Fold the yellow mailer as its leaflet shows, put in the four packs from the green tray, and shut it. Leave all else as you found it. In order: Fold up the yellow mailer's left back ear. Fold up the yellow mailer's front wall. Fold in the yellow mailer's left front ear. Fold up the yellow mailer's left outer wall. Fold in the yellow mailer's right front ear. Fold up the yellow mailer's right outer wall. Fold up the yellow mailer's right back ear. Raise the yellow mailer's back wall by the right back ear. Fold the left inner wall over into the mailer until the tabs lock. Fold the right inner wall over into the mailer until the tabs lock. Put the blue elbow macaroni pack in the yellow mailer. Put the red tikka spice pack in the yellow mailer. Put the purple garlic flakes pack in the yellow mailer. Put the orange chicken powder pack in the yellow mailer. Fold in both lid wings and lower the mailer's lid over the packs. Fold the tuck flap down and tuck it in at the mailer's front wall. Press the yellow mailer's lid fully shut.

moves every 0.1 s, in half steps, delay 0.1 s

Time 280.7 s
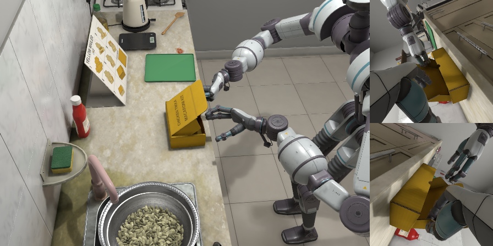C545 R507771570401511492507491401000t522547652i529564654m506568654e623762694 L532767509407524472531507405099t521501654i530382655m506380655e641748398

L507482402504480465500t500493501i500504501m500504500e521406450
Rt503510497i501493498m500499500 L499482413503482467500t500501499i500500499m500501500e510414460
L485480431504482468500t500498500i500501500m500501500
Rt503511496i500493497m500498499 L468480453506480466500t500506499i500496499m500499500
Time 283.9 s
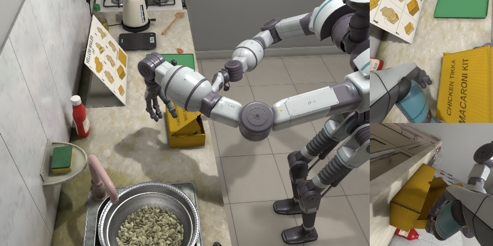C545 R507771570401511493506491401000t523547652i530565654m506568655e623762694 L481767530545580460558440445101t521503653i530381655m506382655e562721474

Rt504516494 L516534509e506518489
L516534509e506516489
Rt504514495i500491496 L512528507
Rt504515494i500489495m501496498 L509518504
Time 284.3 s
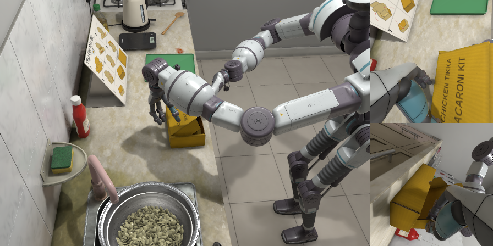C545 R507771570401511493506491401000t523547652i529565654m505568655e623762694 L484774532545580460558440446101t521503653i530381655m506382655e563724472

L509516502
L507512500
Ri499490496m500497499
L500502500
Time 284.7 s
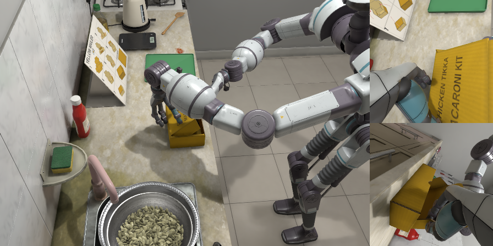C545 R507772570401511493506491401000t523547652i529564654m506568655e623762694 L485776532545580460558440445101t521503653i530381655m506382655e563726471

Rt503510497i499493497m500499500
Rt503511497
Rt502506499i500496499
Rt500501500i501500500m500499500 L500502500
Rt500500499m500501500 L500504500
Rt500500499i500501499
Rt500500499m500501499 L500504500t501499501
R502500501t500499500i499501500m500502500 L500504500502500501500
